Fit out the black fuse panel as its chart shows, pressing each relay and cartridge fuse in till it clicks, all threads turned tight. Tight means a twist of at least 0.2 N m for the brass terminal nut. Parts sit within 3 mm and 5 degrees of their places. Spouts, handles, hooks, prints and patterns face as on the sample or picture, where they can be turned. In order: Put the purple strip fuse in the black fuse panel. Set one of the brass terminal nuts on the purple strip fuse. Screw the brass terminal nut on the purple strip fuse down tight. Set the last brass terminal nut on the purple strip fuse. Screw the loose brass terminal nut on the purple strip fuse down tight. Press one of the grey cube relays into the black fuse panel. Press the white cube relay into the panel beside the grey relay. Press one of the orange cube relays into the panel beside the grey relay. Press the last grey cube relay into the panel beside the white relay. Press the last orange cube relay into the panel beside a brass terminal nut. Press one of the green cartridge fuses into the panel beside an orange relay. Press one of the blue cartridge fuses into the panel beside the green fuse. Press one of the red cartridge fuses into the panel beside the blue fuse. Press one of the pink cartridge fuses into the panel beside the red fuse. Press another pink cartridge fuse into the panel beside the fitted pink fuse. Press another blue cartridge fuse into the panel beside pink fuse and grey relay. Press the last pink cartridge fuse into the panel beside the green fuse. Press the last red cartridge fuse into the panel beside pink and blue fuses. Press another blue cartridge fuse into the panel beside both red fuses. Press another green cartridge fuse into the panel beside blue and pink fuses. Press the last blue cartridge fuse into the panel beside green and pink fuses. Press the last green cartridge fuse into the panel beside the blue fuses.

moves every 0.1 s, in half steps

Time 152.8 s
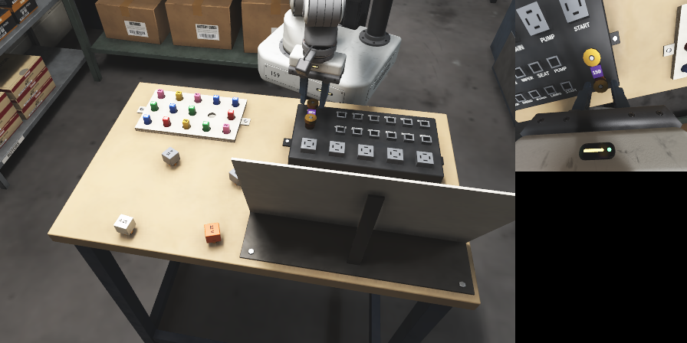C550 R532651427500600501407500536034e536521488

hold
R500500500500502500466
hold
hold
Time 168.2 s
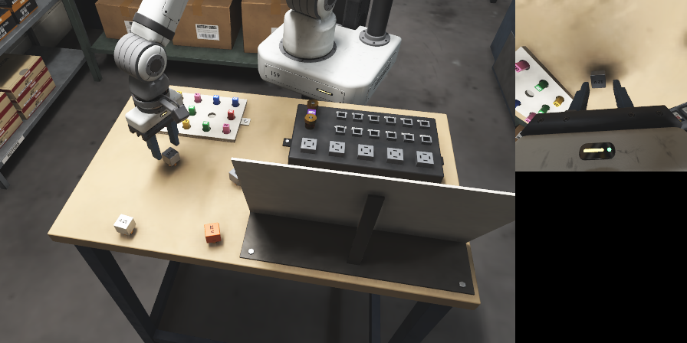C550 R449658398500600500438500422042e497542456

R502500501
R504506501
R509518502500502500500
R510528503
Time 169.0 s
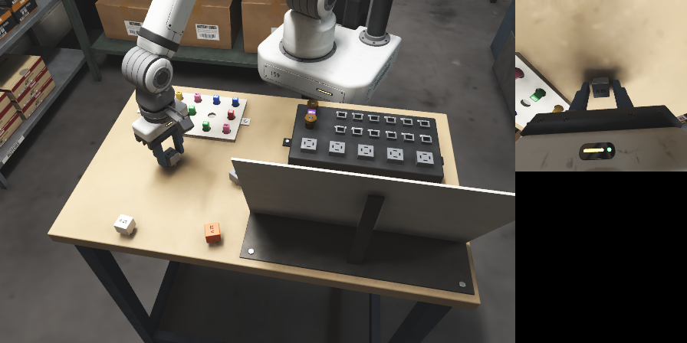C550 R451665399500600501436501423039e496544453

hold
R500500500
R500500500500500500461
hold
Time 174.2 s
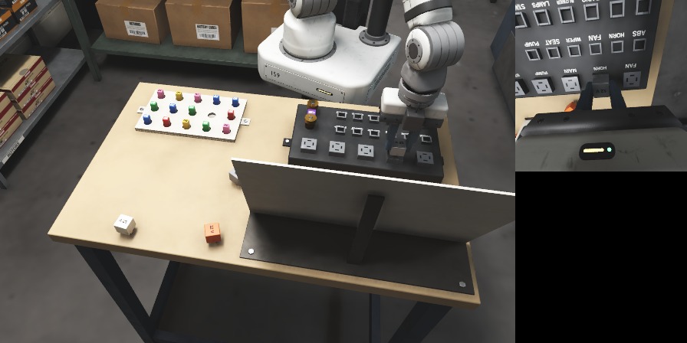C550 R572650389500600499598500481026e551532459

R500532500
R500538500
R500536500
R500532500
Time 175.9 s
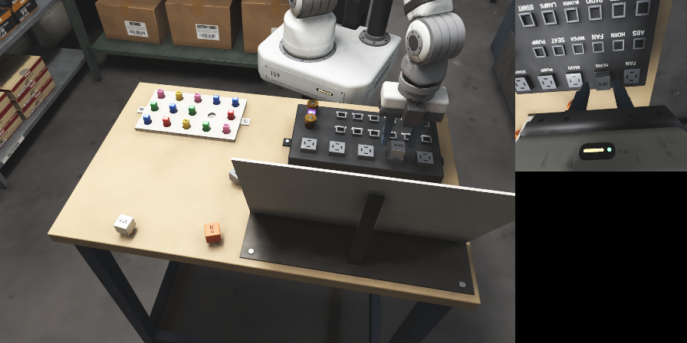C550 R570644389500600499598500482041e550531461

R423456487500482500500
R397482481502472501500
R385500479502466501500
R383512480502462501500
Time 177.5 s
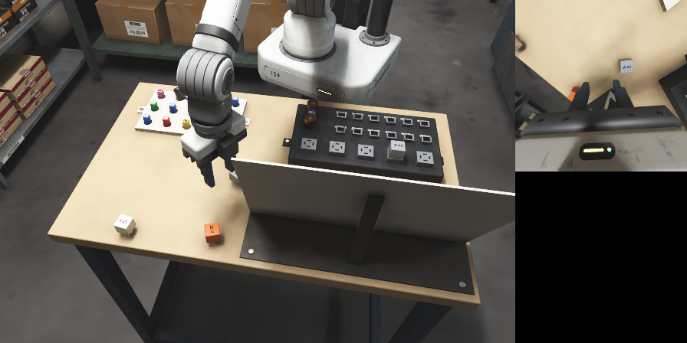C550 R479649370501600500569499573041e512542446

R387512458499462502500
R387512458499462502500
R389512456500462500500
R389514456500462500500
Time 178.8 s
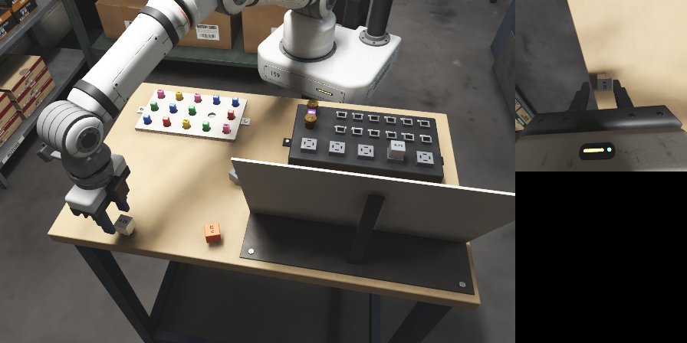C550 R433658353500600499530500595041e485580429

hold
hold
R506512505500504500500
R511524509500506500500
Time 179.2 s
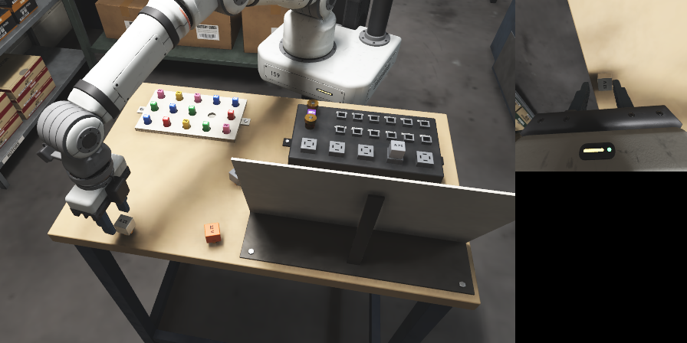C550 R433659353500600499531501595041e485579429

R511532509
R505530504500502500497
R502520501
R500510500
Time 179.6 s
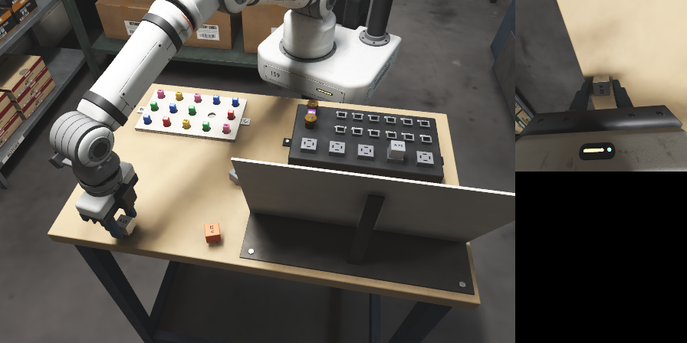C550 R435665354500600500533500594038e485579428

R500502500
R500500500500500500461
hold
hold
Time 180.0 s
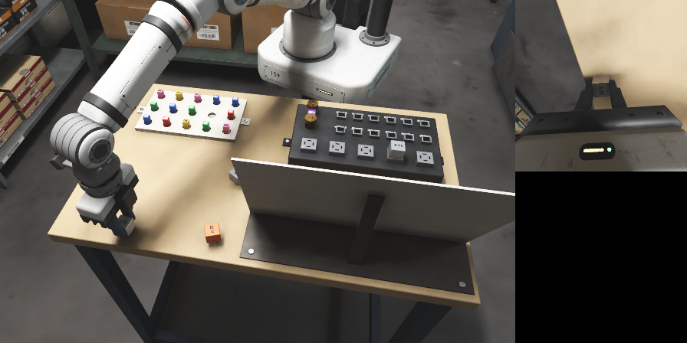C550 R435665354500600500533500594027e485580428

hold
R500496503
R506474505
R518450512
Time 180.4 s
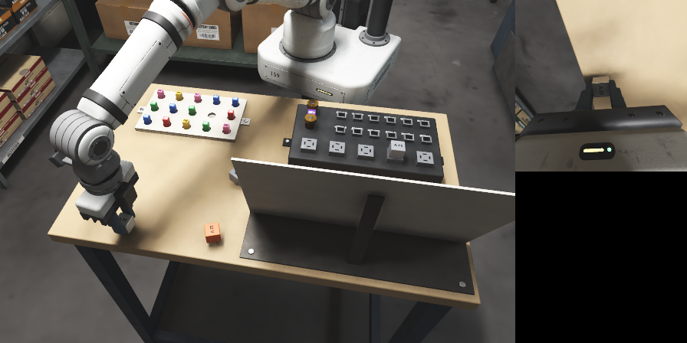C550 R435662354500600500533500594026e485578429

R547442528500498500500
R575452548
R593468560500496500500
R599480562500496500500
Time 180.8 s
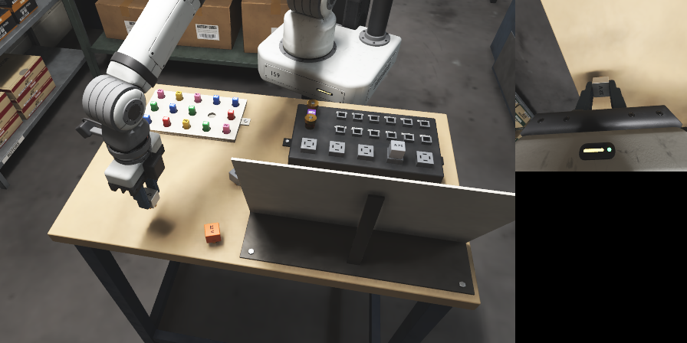C550 R450654364500600499531501595026e494560436

R601488563501494498500
R602490562
R603488563501496498500
R603488560500496500500
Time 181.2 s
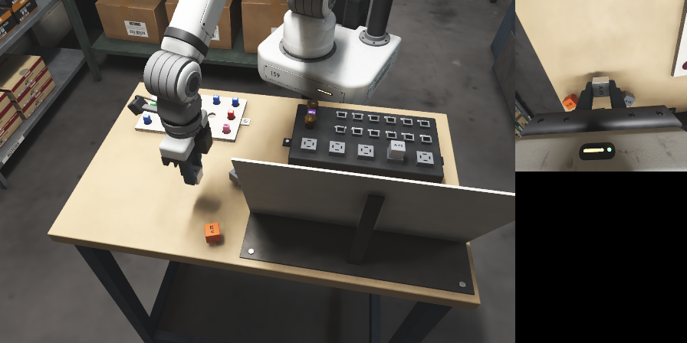C550 R470651376500600499528501596026e506545446

R605488554500496500500
R609488547501496498500
R612488537501494498500
R613488529
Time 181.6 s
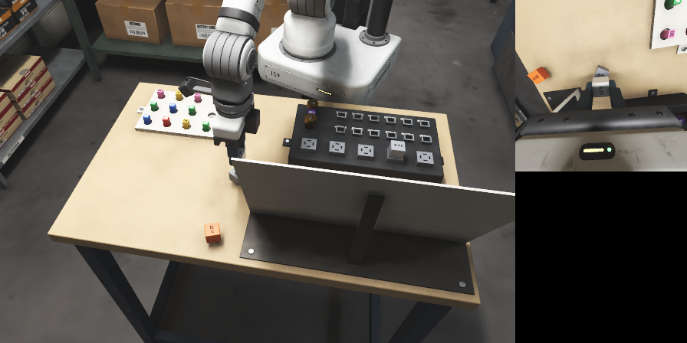C550 R492649385500600499525501597026e517535455

R616488522501496498500
R617488515501496498500
R616488512500496500500
R618488510500496500500
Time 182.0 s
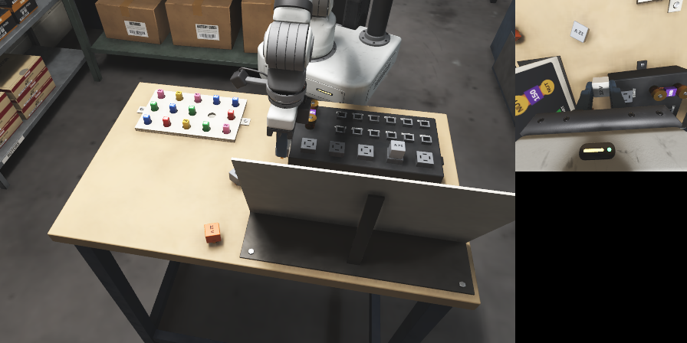C550 R516647388500600499523501597026e528531460

R618488510500496500500
R618488510501494498500
R616488509
R615488511500496497500
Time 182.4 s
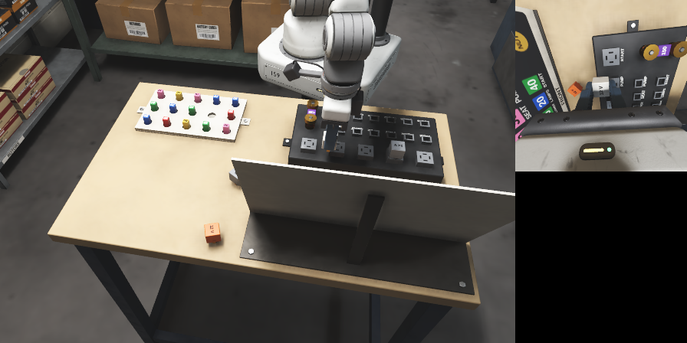C550 R539644390500600500520500598026e537528464

R605492510
R591500509500498500500
R563512505
R537522502
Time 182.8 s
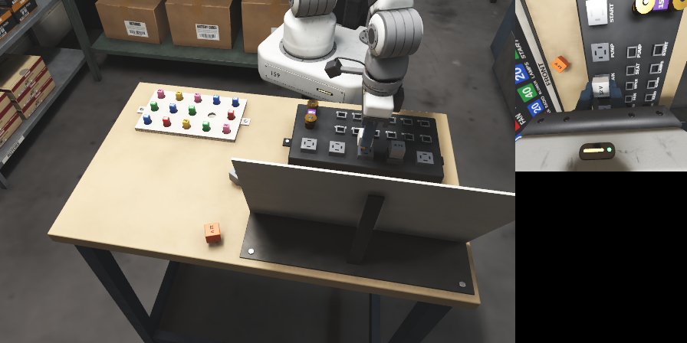C550 R556645391499600500519500598026e543528465

R514518501
hold
R500500500
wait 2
R500500500
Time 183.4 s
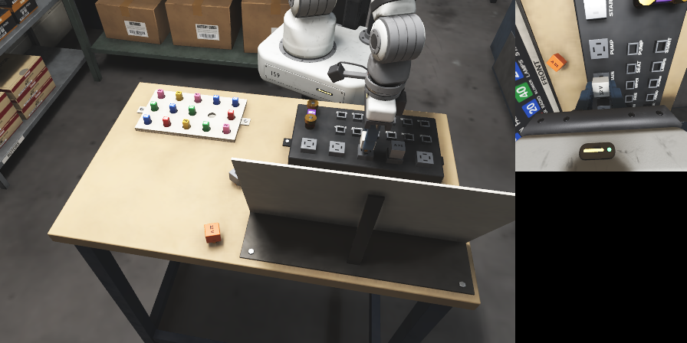C550 R557647391500600500519500598026e544529463

R502502501
R502508501
R502514501
R500520500
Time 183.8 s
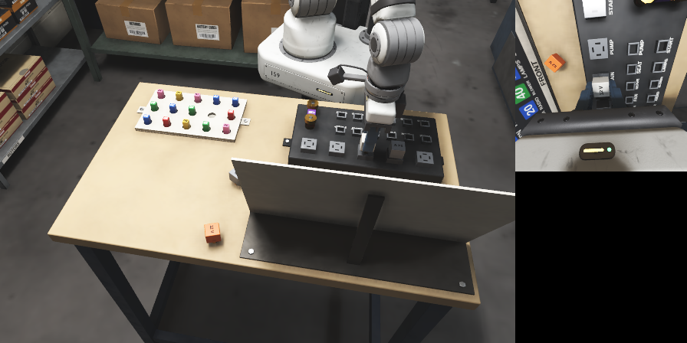C550 R557649392500600500519500598026e544529462

R501524498
R500530500
R500536500
R500536500
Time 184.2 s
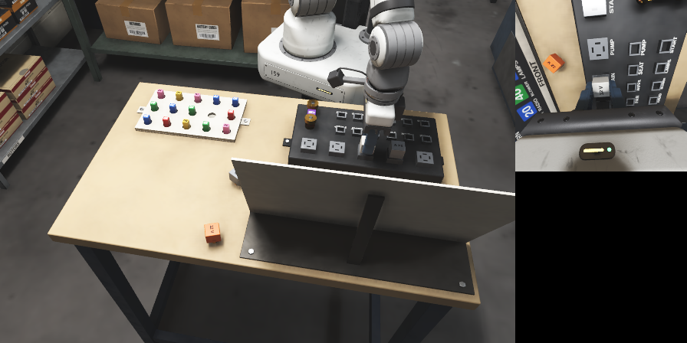C550 R557651392500600499519501598026e545530461

hold
R500528500
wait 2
R500512500
R500500500
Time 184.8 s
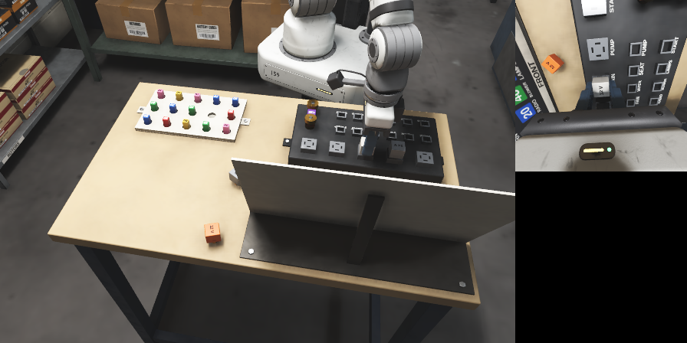C550 R557651392500600499519501598026e545530461

R500496500
R500496500500500500511
hold
hold
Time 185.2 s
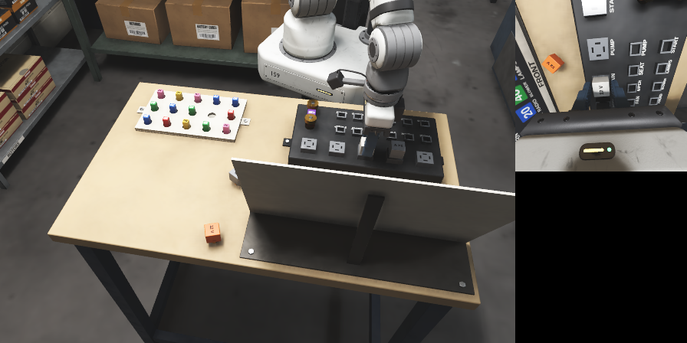C550 R557651392500600499519501598037e544530461

hold
R500496500
R500476500500498500500
R498456496500494500504
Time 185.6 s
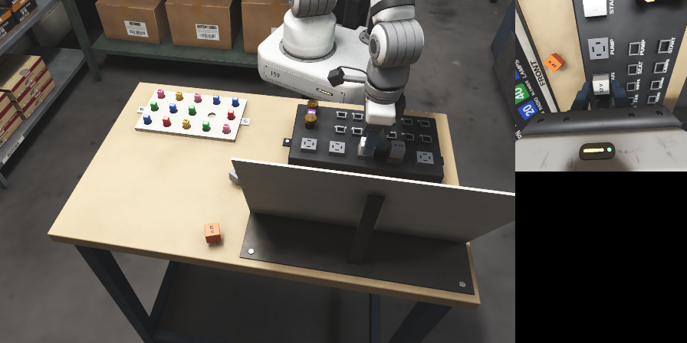C550 R557648391500600499518501598037e544530462

R490450484500482500500
R478462470501472498500
R470486455501466498500
R466506450500464500500
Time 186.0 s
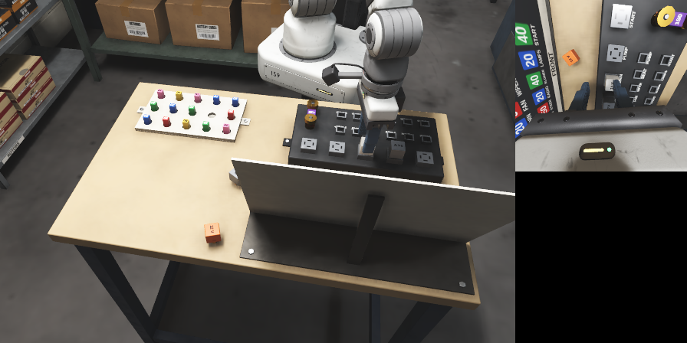C550 R553642385501600500499500600041e542529463

R466520450499462502500
R468526451500462500500
R469530452500464500500
R471534453500464500500
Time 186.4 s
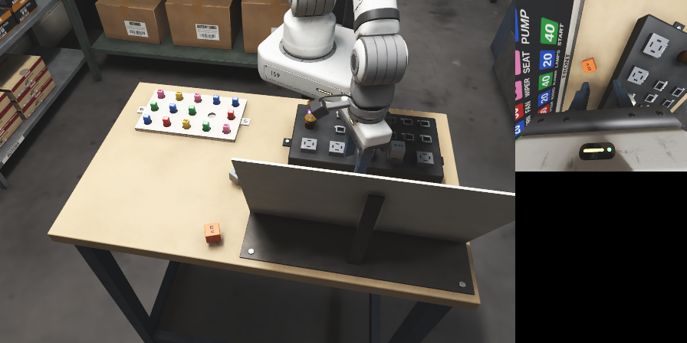C550 R546647375501600500473500596041e541534453

R474540459499466502500
R476546466499470502500
R486546479500482500500
R493538489
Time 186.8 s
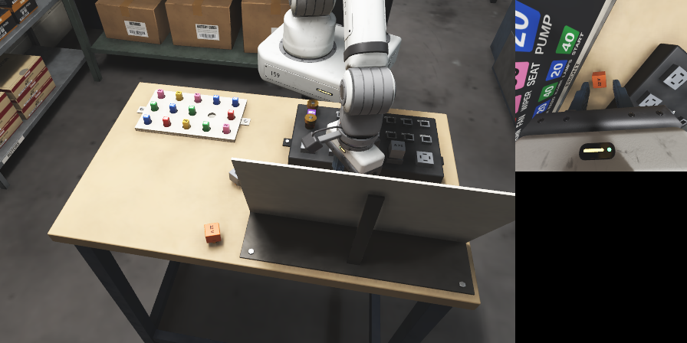C550 R542656369501600500457500590041e539540444

R498522499
hold
R500500500
hold
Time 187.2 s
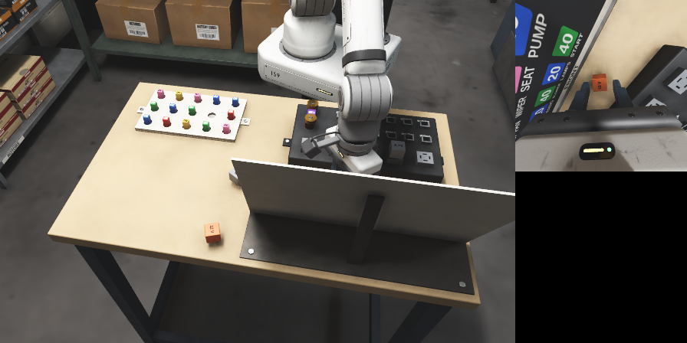C550 R542658369501600500457500590041e539541442

hold
R506512499
R508524499
R508530499
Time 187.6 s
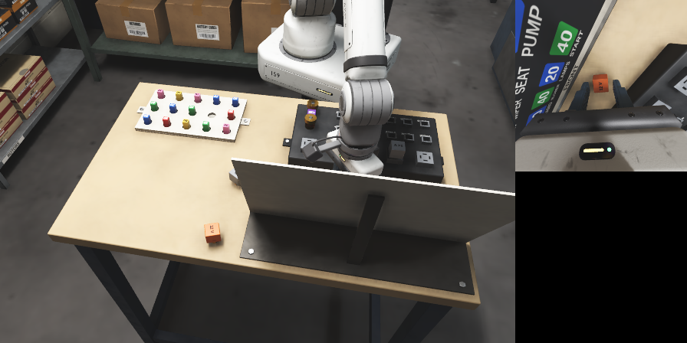C550 R543661369501600500457500590041e540542441

R504528498500500500497
R500518500
R500510500
hold
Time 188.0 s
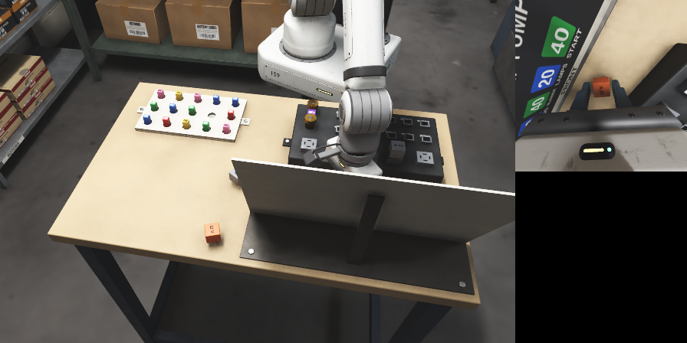C550 R543665368501600500457500590038e540544439

hold
R500500500500500500461
hold
hold
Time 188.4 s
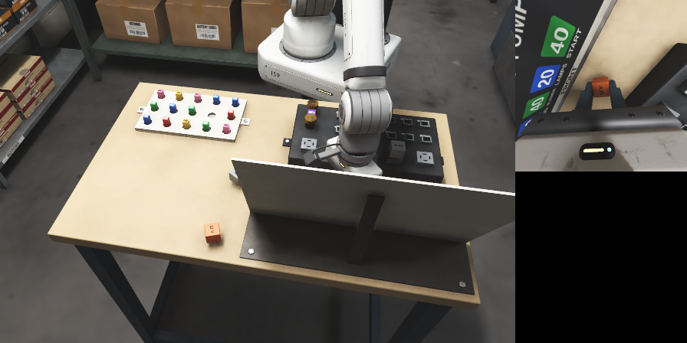C550 R543665369501600500457500590027e540544439

hold
R500494500
R503470503500504500500
R510442503499508502500
R531422512499520502500
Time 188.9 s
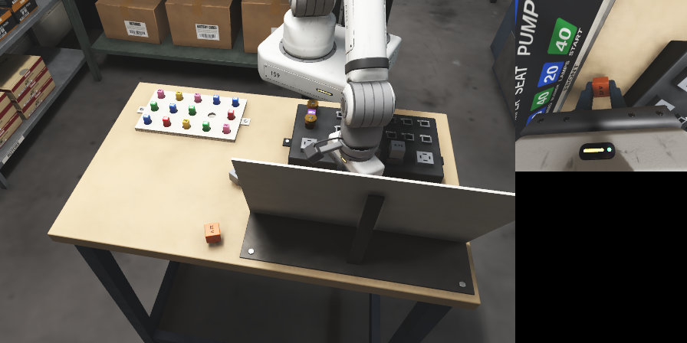C550 R544659369500600500460500591026e540542442

R554416523500530500500
R576426533500538500500
R591442537500538500500
R601454541501538498500
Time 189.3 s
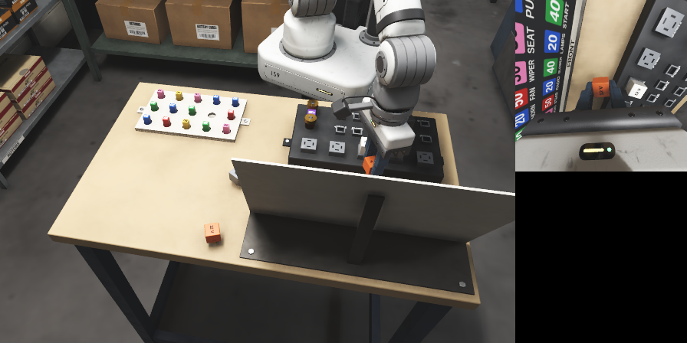C550 R558645374500600499482501598026e545535452

R601460541501538498500
R600466542501538498500
R598478541500536500500
R582508533500530500500
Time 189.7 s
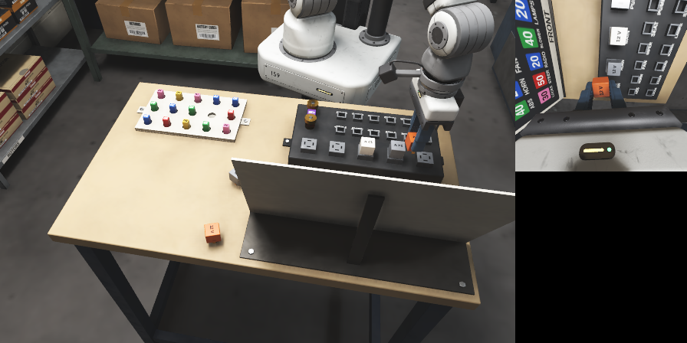C550 R578638382500600500508500600026e552532459

R560536525501522498500
R531550512501514498500
R513544503
R502528501
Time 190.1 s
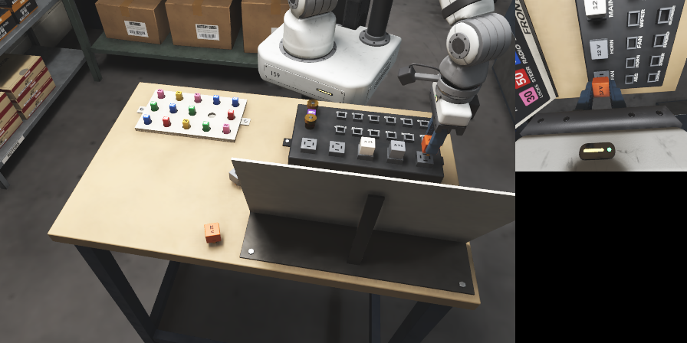C550 R586646386500600500519500598026e556534457

hold
hold
hold
hold
R502506501
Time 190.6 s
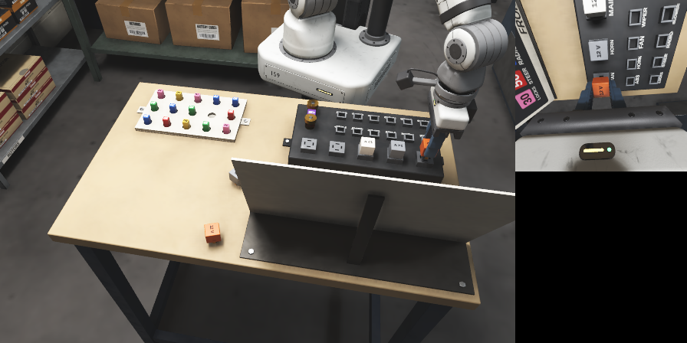C550 R586647386500600500519500598026e557534457

R502512501
R502522501
R500526500
R500532500
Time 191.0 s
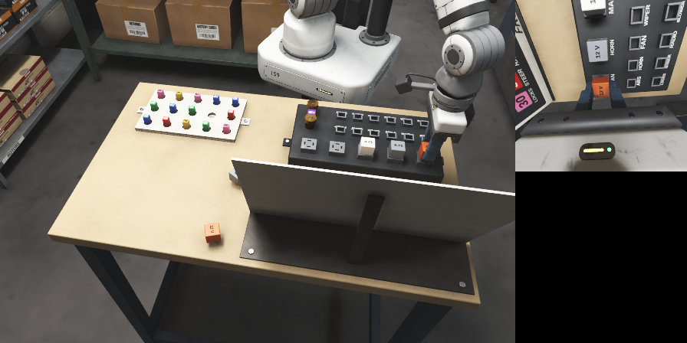C550 R586650386500600500519500598026e557535455

R500538500
R500538500
hold
hold
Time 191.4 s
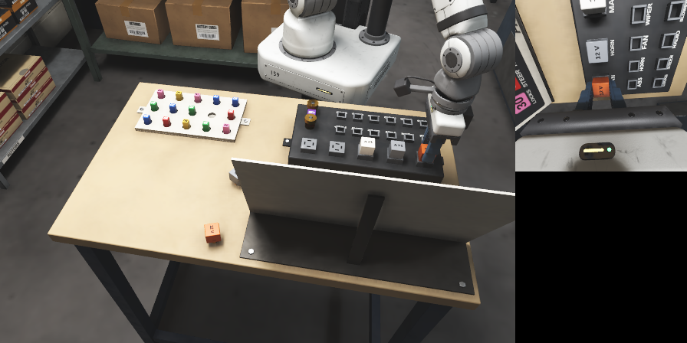C550 R586651386500600500519500598026e558536454

R500514500
R500500500
R500496500
R500496500500500500511
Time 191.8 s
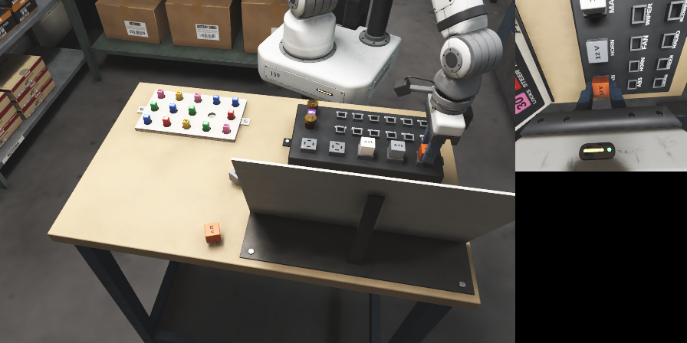C550 R586651386500600500519500598026e557536455

hold
hold
hold
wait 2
R500496500
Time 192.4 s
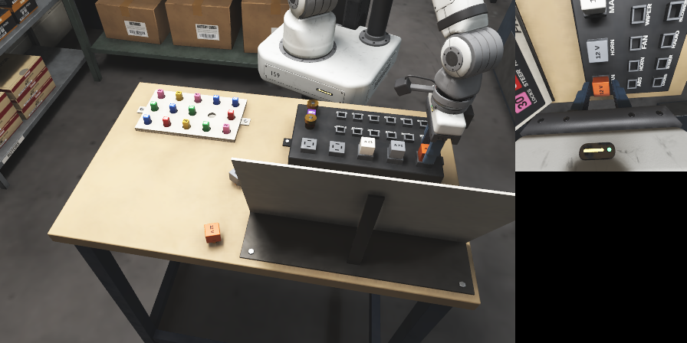C550 R586651386500600500519500598037e557535455

R497474500
R487454500500498500504
R459450500500490500500
R426464499500480500500
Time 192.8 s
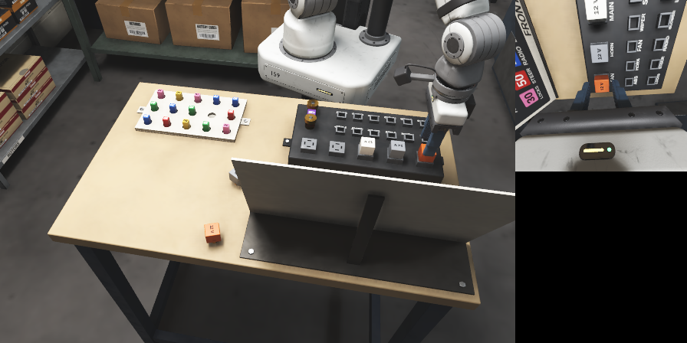C550 R583644386500600500516500599041e555533459

R402486498500472500500
R390502499500468500500
R388510499502466501500
R386512498502466501500
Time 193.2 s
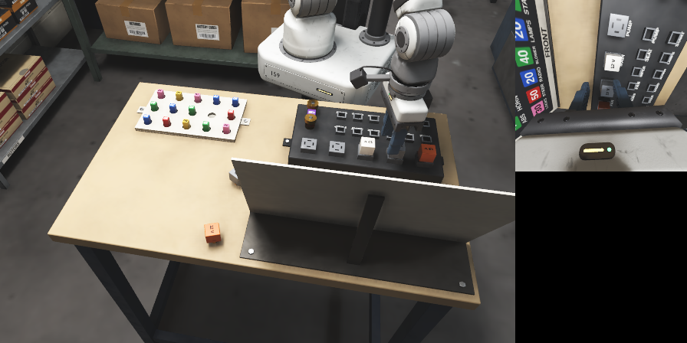C550 R562643386501600500495500600041e546530461

R387512496499464502500
R386512498499464502500
R386510498499464502500
R386512498500466500500
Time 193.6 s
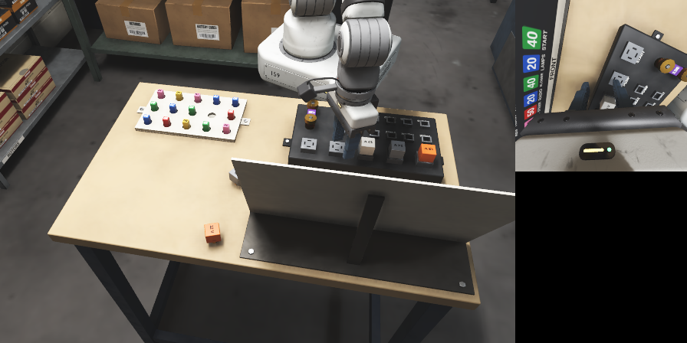C550 R540645385501600500471501596041e538530460

R387512496502466501500
R387512496502464501500
R387510496499464502500
R386510498499464502500
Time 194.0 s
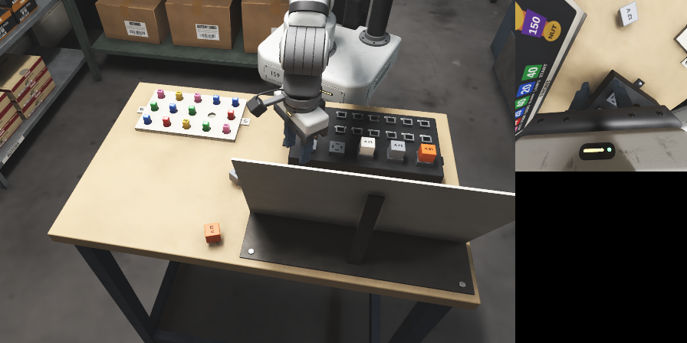C550 R517647384501600500449500586041e529532458

R386512498499464502500
R390516499502466501500
R402524498500474500500
R422534498500482500500
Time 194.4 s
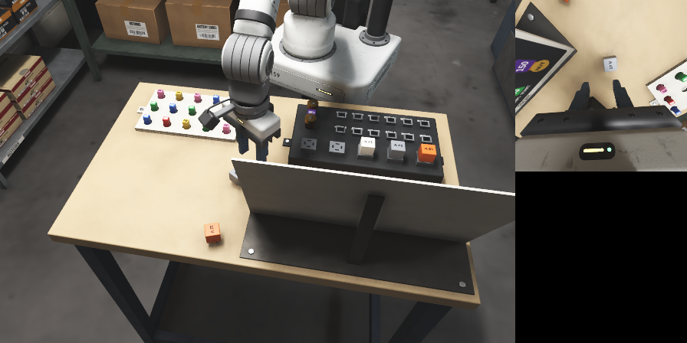C550 R495651384501600500431501572041e519535454

R450542498499490502500
R477538500
R496524499
hold
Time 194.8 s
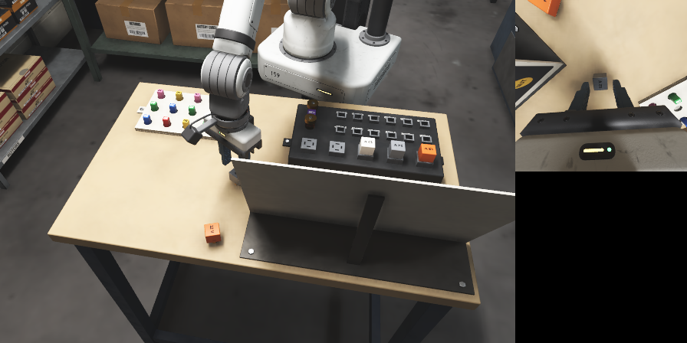C550 R488658384501600500428500569041e515539450

hold
hold
hold
R502510501
R503522503500500500497
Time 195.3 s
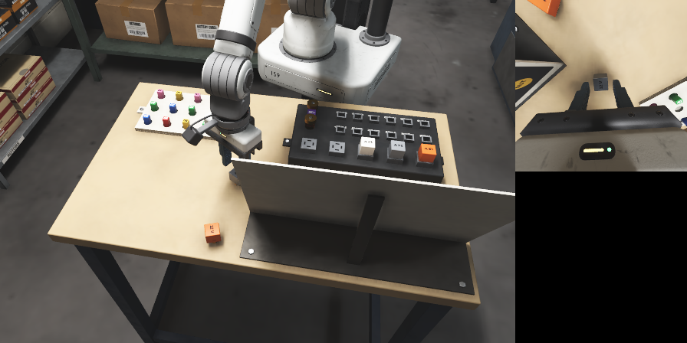C550 R488659384500600500428500569041e515539450

R506530502
R504528501
R502520501
R499512502
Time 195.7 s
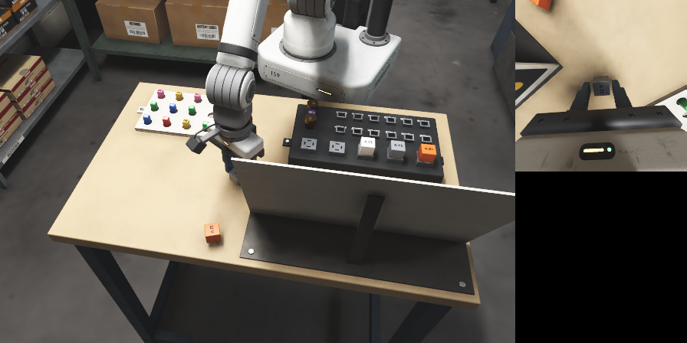C550 R489664384500600500428500569038e514541447

hold
R500500500
R500498500500500500461
hold
hold
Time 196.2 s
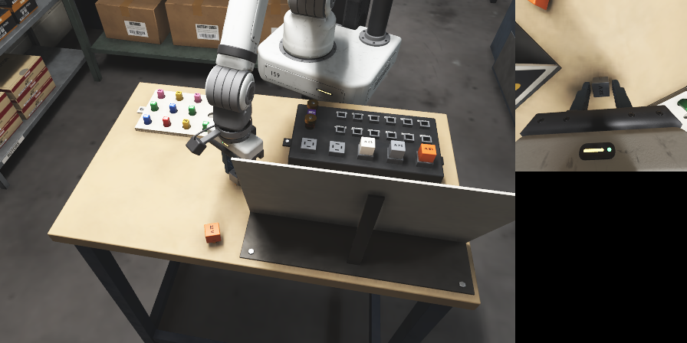C550 R489665384500600500428500569036e514541447

hold
hold
hold
R501496498
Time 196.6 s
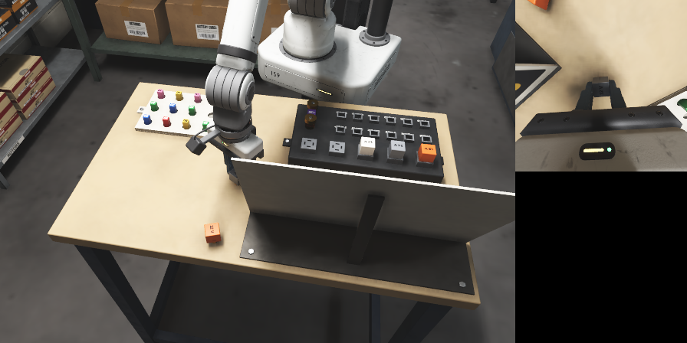C550 R489665384500600500428500569026e514541447

R504474501500506500500
R512448502500512500500
R528436507500522500500
R544440510500532500500
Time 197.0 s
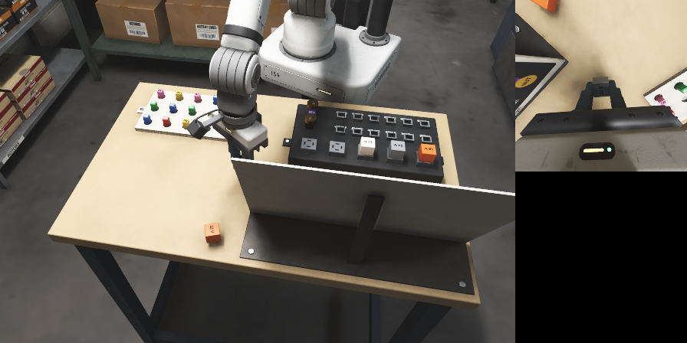C550 R492655385500600500436500577026e517537452

R560456512500540500500
R568468514500540500500
R574478516500540500500
R576482515501540498500
